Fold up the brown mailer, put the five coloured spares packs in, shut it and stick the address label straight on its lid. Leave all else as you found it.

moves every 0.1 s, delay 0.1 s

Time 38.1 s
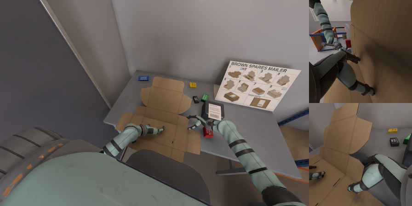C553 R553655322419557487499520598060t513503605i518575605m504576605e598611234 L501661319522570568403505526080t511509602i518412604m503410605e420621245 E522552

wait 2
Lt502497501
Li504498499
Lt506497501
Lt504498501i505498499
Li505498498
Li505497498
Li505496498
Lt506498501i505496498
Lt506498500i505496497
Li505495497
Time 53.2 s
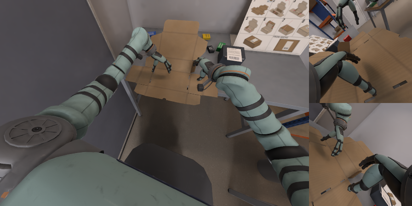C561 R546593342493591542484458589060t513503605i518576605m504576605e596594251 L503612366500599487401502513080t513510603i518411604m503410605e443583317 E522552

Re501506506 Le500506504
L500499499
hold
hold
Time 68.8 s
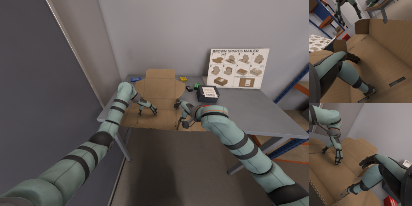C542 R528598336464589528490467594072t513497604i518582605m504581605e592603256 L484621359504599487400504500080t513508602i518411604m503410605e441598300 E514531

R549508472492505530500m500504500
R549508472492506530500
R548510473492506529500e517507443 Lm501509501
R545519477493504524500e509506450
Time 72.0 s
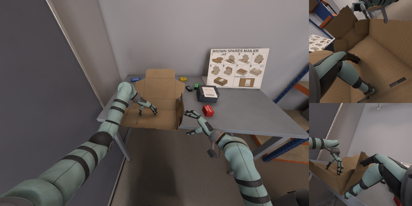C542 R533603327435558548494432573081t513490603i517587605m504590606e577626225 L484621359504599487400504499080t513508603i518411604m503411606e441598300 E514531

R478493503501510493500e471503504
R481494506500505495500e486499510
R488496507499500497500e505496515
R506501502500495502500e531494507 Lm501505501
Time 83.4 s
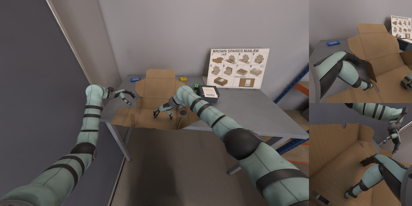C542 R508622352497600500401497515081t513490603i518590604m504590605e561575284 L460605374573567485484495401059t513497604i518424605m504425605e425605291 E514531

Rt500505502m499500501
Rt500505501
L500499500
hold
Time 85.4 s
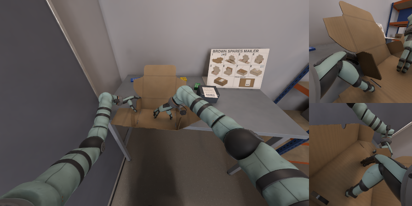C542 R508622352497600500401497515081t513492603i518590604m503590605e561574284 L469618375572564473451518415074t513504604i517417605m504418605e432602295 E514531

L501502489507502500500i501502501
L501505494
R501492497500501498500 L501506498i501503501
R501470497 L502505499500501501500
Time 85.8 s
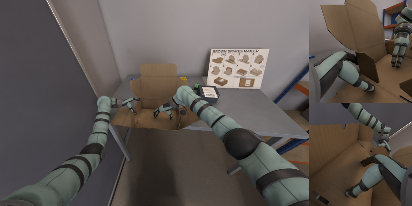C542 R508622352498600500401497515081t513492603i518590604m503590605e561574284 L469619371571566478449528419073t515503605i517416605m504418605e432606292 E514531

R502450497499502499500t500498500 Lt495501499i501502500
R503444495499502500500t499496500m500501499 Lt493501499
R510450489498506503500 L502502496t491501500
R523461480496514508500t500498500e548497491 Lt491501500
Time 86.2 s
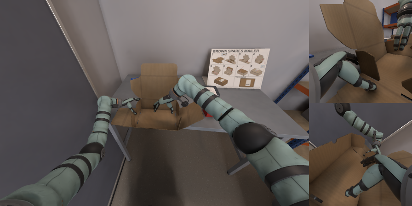C542 R508604350499600500402499518081t513492603i518590604m503589606e567568285 L469619371571567477448527419073t518503604i518418605m504418605e432606291 E514531

R534475472493520512500e562507481 Lt490502499
R541488466491523513500 Lt489503499
R543495464490524514500 Lt488503498
R543496463490525515500
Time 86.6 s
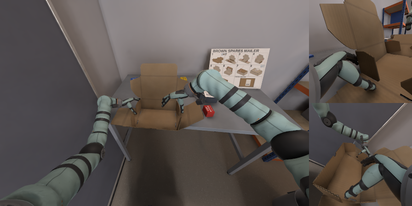C542 R521592339484599495411488545081t513490603i518590604m503590605e592569277 L469619371571567477448527419072t517503605i518418605m504418605e432606291 E514531

R543499462490524516500 Lt487503498
R542503462489524516500 Lt487503498i500500501
R540513465489522517500 Lt486503498
R537525468489519519500
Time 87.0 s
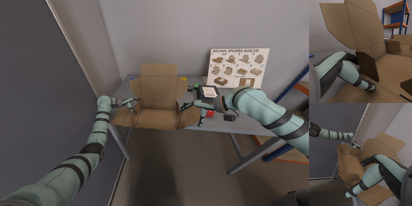C542 R538591323459591492439479576081t513490603i518590604m503590605e616575254 L469619371571567477448527419072t516503605i518418606m504418605e432606292 E514531

R534534471490517520500 Lt486503498i501501500
R530539473490516520500
R522532479492512515500 Lt486504497i501501499
R511515490497506507500 Lt485504497
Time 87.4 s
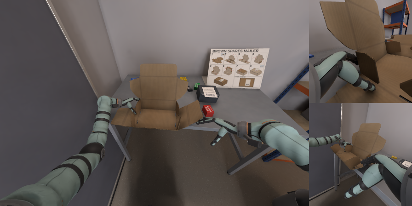C542 R552604310433574494468478592081t513490603i518590604m503590605e625585228 L469619371571567477448527419072t515503605i518418606m504418605e432606292 E514531

hold
Lt486504497
hold
Lt485504497i500499500
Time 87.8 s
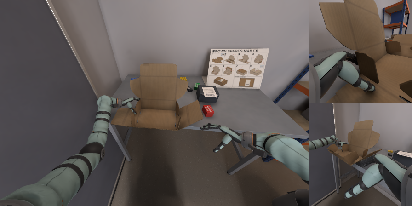C542 R555608308428569496475479594081t513490603i518590604m503590605e625588222 L469619371571567477448526419073t514504605i518418605m504418605e432606292 E514531

R499499500
R497499501
R496499501 Lt484504497
Li501500501
hold
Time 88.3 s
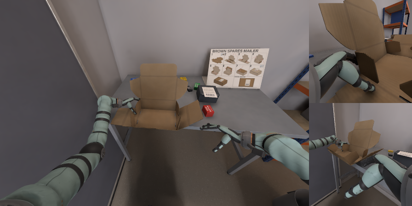C542 R555608308428569496475479594081t513490603i518590604m503590605e624588223 L469619371570567477448526419074t514504605i517417605m504418605e432606292 E514531

Lt484504496i501501501
hold
Lt483504496i501503500
hold
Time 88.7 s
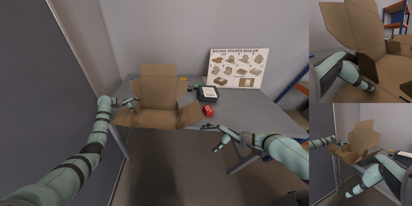C542 R554608308428569496475479594081t513490603i518590604m503590605e624588223 L469618371571567477448526419074t514504604i518416605m504418605e432606292 E514531

R499499501 Lt483503496
R500499509499500500500 L499505499i500501500
R501499521499500501500
R502499528 Lt482503496
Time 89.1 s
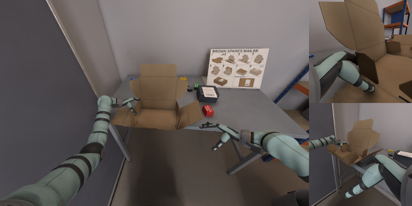C542 R555608311428569496475479595081t513490603i518590604m503590605e624588225 L469618372571567477448526418073t513504604i518418605m504418605e432606293 E514531

R501499529 Lt481503496
R495498523506502502500
R487496513514504504500
R482496506518505504500 Li501500500
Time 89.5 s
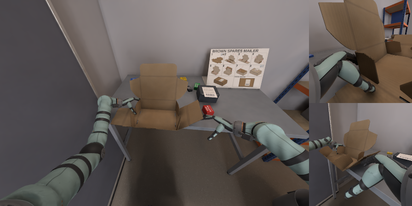C542 R554608322425567501477473593081t513490603i518590604m503590605e619591233 L469618371571567477448526418074t514505604i518418605m504418605e432606292 E514531

R480496502519505505500
R479496501520506505500
R479495502520507503500
R477495502516508500500e476525494 L499505498504501499500t482502497i500500501
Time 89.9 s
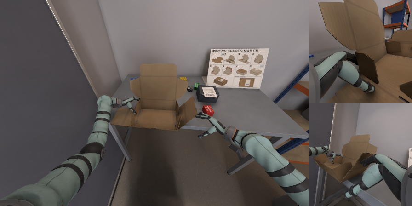C542 R546606324422557526487445583081t513490603i517589604m503590605e611604229 L469618371571567477448526418074t513504604i518418605m504418605e432606292 E514531

R473494501513509496500e478520497 L499505498506501498500
R471492500510510493500e468525498 L499505497507501497500
R473491501508511491500i501499500 L499506497508501497500
R475492502505512491500 L499506497508501497500i501501500
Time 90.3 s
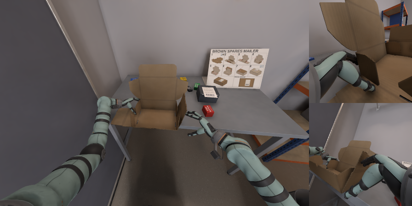C542 R535604326431556546493431572081t513490603i517590604m503590605e600615227 L469618371572567480448532421073t514503605i517417606m504418605e432607292 E514531

R477494503502513492500 L500507497508501497500t490501499i501500500m500501500
R480495504500511493500 L501507497508501497500t496496500i500502500m500502500
R482495506500507494500i500501500e466507507 L501508497508501497500t497492501i500504501m500503500
R485496509499503495500e488499515 L503507497508501497500t496494501
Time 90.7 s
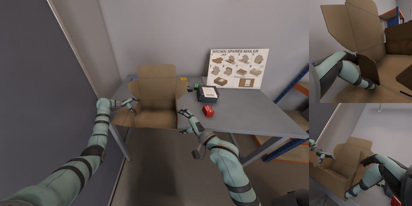C542 R526601328446561559498430571081t513490603i518589604m503590605e576626226 L469618371573566485448540425070t518501605i517417606m504419605e433608291 E514531

R488497511497500496500e504493521 L504506496508501497500t493496500m500502500
R491499512495498496500e511490525 L504505496508500497500t491501499i501503500
R493500513493498495500i501499500e509489526 L504505496508500498500t491503499i501502500m500499500
R494502514492498494500 L503505497506501498500t491505500i501500500
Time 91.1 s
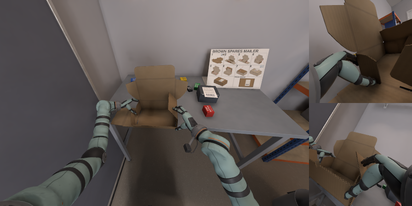C542 R522601332451567555494434575081t513489603i517590604m503590605e574624233 L469618370575565491449549429062t523495605i516418606m504421605e434609289 E514531

R493502515492498494500i502499500 Lt490507500
R494503515490498493500
R495503514487498491500t500502501
R495503512485498490500 Lt489508499i501501500
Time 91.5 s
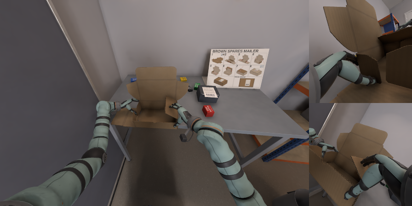C542 R519602338457578544486446583081t513488603i518589604m503590605e575620244 L469618370576564491449551431063t523494606i516417605m504420605e434610289 E514531

R496503511485498490500i500498500
R496504509485499489500i500497501 Li501500500
R496505506484499489500t501503501i499495502e504474530
R497506504484499489500t501504501i499500501m500499501e506472529 L503505499t489509499
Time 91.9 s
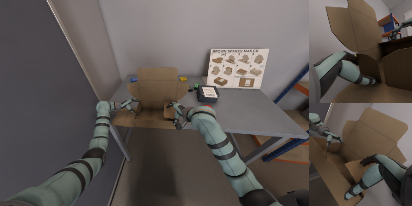C542 R517604341469592524477468592081t512488603i519587604m503591605e573611257 L469618370576564492449551431063t524494606i516416605m504420605e434610289 E514531

R499507503484500489500i499503500m500498501
R499507502486503488500
R498508501489507487500e494479519
R498509500491509486500m500497500e495479517
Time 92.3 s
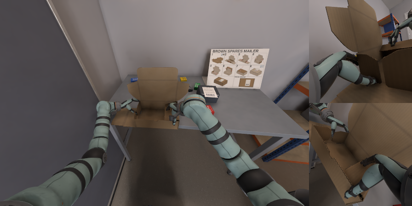C542 R517608342486599505477492597081t513490603i518587605m503591605e573601268 L469618370576564492449552431064t524494606i517416605m504420605e434610289 E514531

R499508499491509486500t500502500e490481516
R499508499490509486500e490478517
R500507500490509487500m500497501e492473518
R501504500493506491500t500502500m499497501e495479513
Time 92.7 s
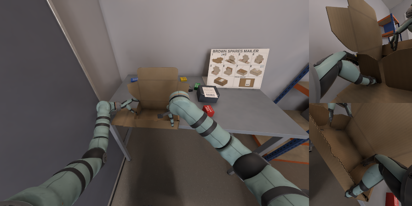C542 R517611341508599491491509599081t513491603i518587605m504590605e570592275 L469618370576564492449552431064t524494606i517416605m504420605e434610288 E514531

hold
Rt501502500
R501500500500500500500t501502500
Rt501501500
hold
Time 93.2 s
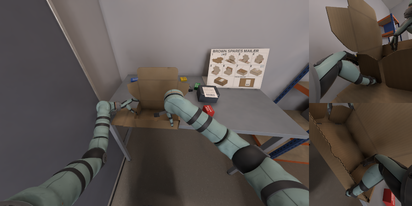C542 R517612341513598487495514599081t513494603i518587605m504589605e568587278 L469618370576564492449552431064t524494606i517416605m504420605e434610288 E514531

Rm498498501
hold
hold
hold
Rt501500500
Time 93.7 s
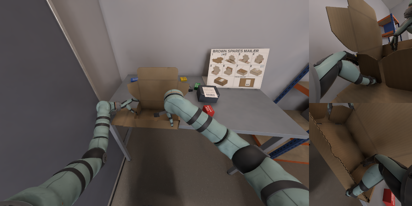C542 R517612341513598487494514599081t513493603i518587605m503589606e568587278 L469618370576564492449552431064t524494606i517416605m504420605e434610288 E514531

Rm499499500
hold
Rt502501500
hold
Rm499499500
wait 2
Rt500500501
hold
Rt500501500m499500499
Rt500502500
Rm499500500
hold
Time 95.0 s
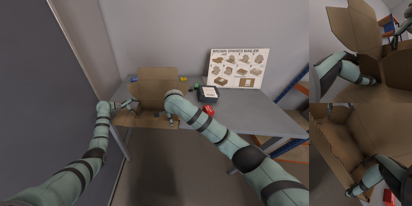C542 R517612341513598487494514599081t514493603i518587605m503589605e568587278 L469618370576564492449552431064t524494606i517416605m504420605e434610288 E514531

Rt500501500
hold
hold
hold
hold
hold
hold
Rt499500500
hold
hold
Rm499501500
hold
hold
Rt500501500
hold
hold
hold
hold
hold
Rt501500500
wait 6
Rm499501501
hold
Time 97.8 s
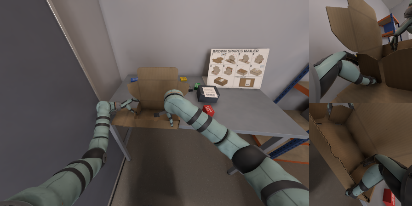C542 R517612341513598487495514599081t514493602i518587605m503590605e568587278 L469618370576564492449552431064t524494606i517416605m504420605e434610288 E514531

hold
Rt500501501
Rm499501499
hold
hold
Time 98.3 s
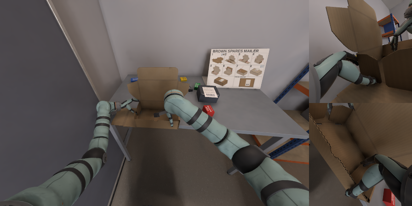C542 R517612341513598487495514599081t514493603i518587605m503590606e568587278 L469618370576564492449552431064t524494606i517416605m504420605e434610288 E514531

Rt500501500
hold
Rm499500500
Rt499501500
hold
Rm500499500
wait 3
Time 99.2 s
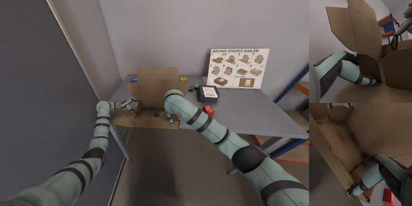C542 R517612341513598487495514599081t513494603i518587605m504590605e568587278 L469618370576564492449552431064t524494606i517416605m504420605e434610288 E514531

hold
hold
Rt500501500
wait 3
Rt501500500m499498500
hold
hold
Rm499498501
hold
R501501499497501498500
R501505499492502494500e492485508
R500507498490503492500e488480510
R501506496490504492500e486486507
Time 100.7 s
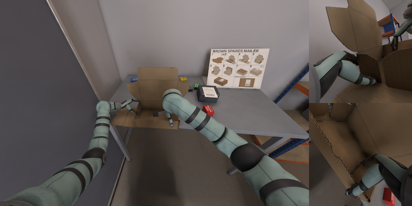C542 R517613341517597482496519598081t514494603i518587605m503589605e567584280 L469618370576564492449552431064t524494606i517416605m504420605e434610288 E514531

R501505494492504493500t500501500
R503504494495504496500m499499500
R505503495498505499500
R507503497500507500500
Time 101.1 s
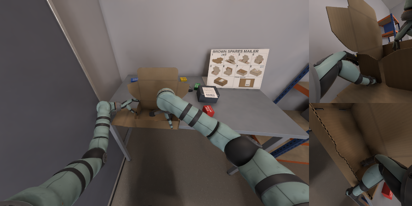C542 R518615338525592469504531595081t513494602i518588605m503589605e562580282 L469618370576564492449552431064t524494606i517416605m504420605e435610288 E514531

R508502498502508501500
R508502498503508502500m499499500e509502499
R510502498503508501500e511499500
R511502498503508501500e511498500
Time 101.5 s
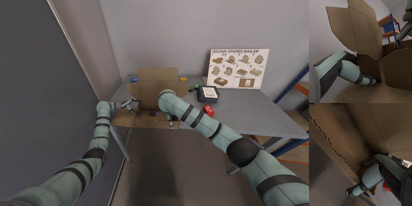C542 R520616337520593469514528595081t514494602i518588605m506590605e565581281 L470618370576564492449552431063t524494606i517416605m504420605e435610288 E514531

R510502498502507501500e509499499
Re504500499
R504502499500502500500
Rt498500500m495496501
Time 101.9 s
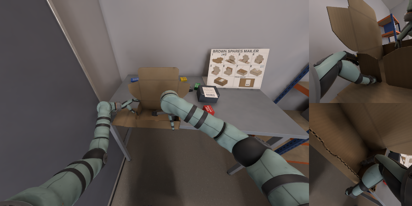C542 R522616337517594471521526594081t514494603i518588605m506591605e568580281 L470619370577564492449552431063t525493606i517416605m504420605e435610288 E514531

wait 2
Rm494495501
hold
R504502499m494494501
Rm494495501
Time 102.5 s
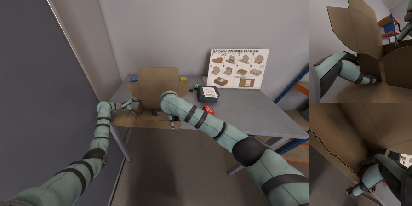C542 R522616337516594471521526594081t514494603i518588605m504591605e568580281 L470619370577564492450552431063t525493606i517416605m504420605e435610288 E514531

Rm494494501
hold
hold
hold
hold
Rm494493501
hold
hold
hold
hold
hold
hold
Rm495493501
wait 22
Rm495494500
hold
hold
hold
hold
hold
hold
Rm495496501
hold
hold
hold
Rm494497500
hold
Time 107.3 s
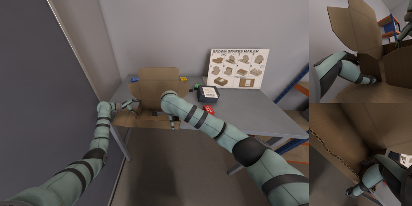C542 R522616337516594471521526594081t513494602i518588605m503589606e568580281 L470619370577564492450552431063t526493606i517416605m504420605e435610288 E514531

hold
hold
Rm495498501
hold
hold
hold
hold
Rm495499500
Rt500500501
hold
hold
Rm495499500
hold
Rt500502500m495500500
hold
hold
hold
hold
hold
Rm495501500
hold
hold
hold
hold
hold
hold
Rm495502499
hold
hold
hold
hold
Rm496502500
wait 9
Rm495503500
R504503500
R503506500
R502509500 L501502500501499501500
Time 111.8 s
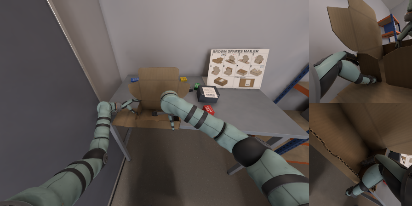C542 R522617337516594471521526594081t513494603i518588605m503589605e568580281 L470619370577564492450552431063t525493606i517416605m504420605e435610288 E514531

R502509500t501500500 L501496502499498502500
L500491504497496503500e502499502
L496490504495494506500e500499501
Rm497502500 L492492504493492508500
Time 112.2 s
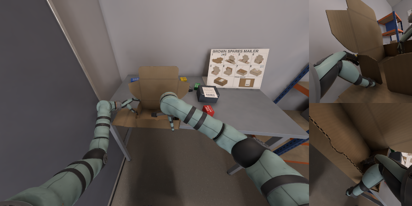C542 R521618337516594471521526594081t513494603i518588605m502590605e568581281 L470617371575566493451549428068t517499606i517416605m504420605e435610288 E514531

Rm498501500 L487495503491491510500t499502499i501501500m500497500
L484498501490491512500
L482499498492491513500m500498500
Rm500501499 L483497494496491514500
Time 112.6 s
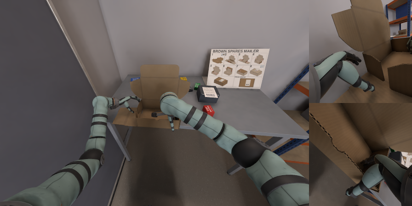C542 R522618337516594471521526594081t513494603i517588605m501591606e568581281 L464615372565575493455531416073t513503604i518417605m504418605e431610287 E514531

L485495487502493515500
L488490481507496516500
Rt501500500i500502499m501500500 L491483476510498517500e491510484
L494474473511501518500e489506487
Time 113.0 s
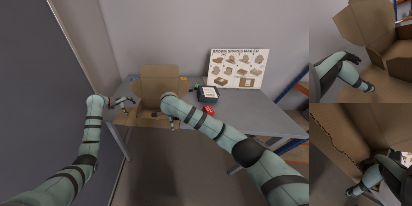C542 R522618337516594471521526594081t513494603i518588605m502591605e568581281 L456614367547588501458523412073t513504604i518417605m504417605e425613282 E514531

L500464472510505516500e484497497
Rt501500500i501503499 L505456471509509514500e481489506
Ri501504498m500499500 L508452471508511513500e479482512
L508457474506510511500e479478515
